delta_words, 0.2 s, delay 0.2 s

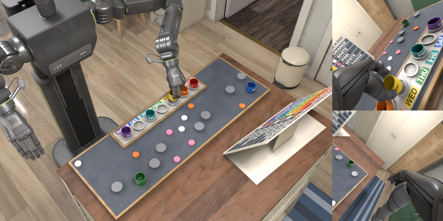R -411 796 532, 0 100 0, 67 0 -74, 81, tips 13 -10 103, 18 89 104, 3 90 105, -11 90 102, -24 88 86. L -2 1023 915, 0 100 0, -37 0 93, 31, tips 12 -17 104, 20 -61 105, 6 -60 105, -8 -34 47, -18 -34 43. Camera 1106, -2 78 63, 100 3 0

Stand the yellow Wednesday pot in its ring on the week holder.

R right 0 tipaway 0 L left 2 down 10 near 1 tipaway 0 close 15t501483496i499509498m500509497r499499499l500499499
